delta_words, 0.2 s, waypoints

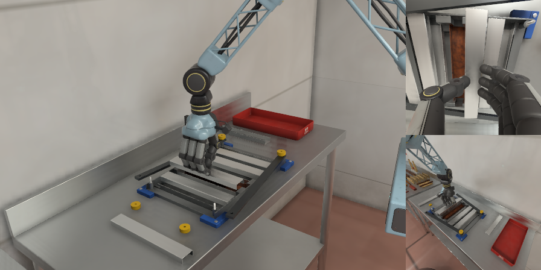R -24 578 1100, 0 100 0, -63 0 -78, 17, tips 0 -19 172, 30 22 176, 0 22 177, -30 22 176. Camera 665, -2 40 92, 100 5 0

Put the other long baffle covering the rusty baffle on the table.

R left 34 up 18 near 41 tipaway 0 close 14t500526486i500487495m500485495r500486495
